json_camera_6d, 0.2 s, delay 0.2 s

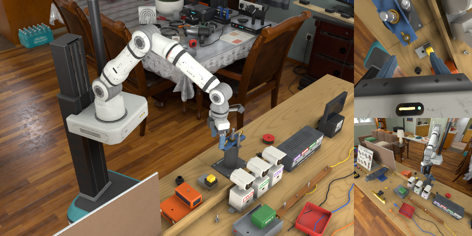R 168 91 1493, 1 81 58, 27 55 -79, 74. Base. Camera 1127, -1 -82 -57
{"arm": {"position": [0.168, 0.091, 1.493], "rotation": [0.962, -0.167, 0.216, 0.273, 0.555, -0.786], "gripper": 0.074}, "base": [0.000, 0.000, 0.000]}

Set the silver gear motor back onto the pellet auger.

{"arm": {"position": [0.150, 0.129, 1.483], "rotation": [0.999, 0.015, -0.045, -0.045, 0.579, -0.814], "gripper": 0.074}, "base": [0.000, 0.000, 0.000]}
